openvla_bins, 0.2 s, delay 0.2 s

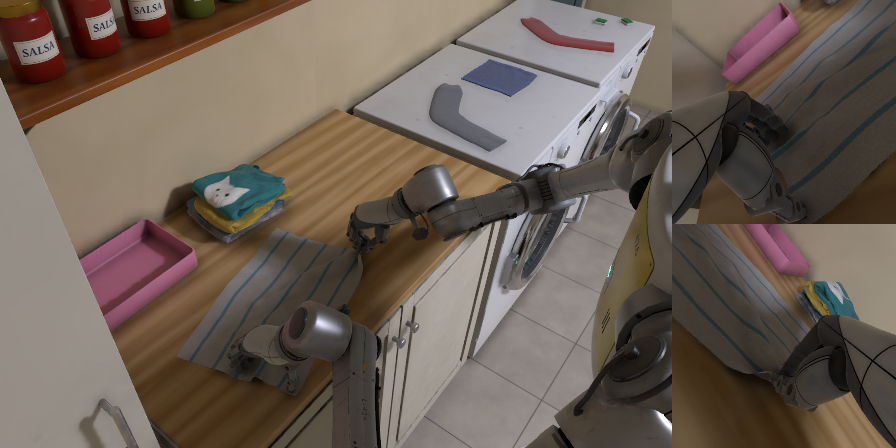R 67 54 1251, -5 66 75, -97 -21 12, 0, tips 19 53 130, 17 64 136, 5 56 132, -11 56 131. L -121 270 1047, -4 76 64, 86 36 -37, 83, tips 11 -1 134, 25 -100 135, 7 -101 135, -12 -101 131. Base. Camera 915, 0 -75 -67

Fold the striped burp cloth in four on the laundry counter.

131 129 126 128 129 129 0 128 128 128 128 128 128 128 128 128 128 128 128 130 129 127 128 128 128 246 128 133 128 128 124 128 128 124 128 128 125 128 128 128 128
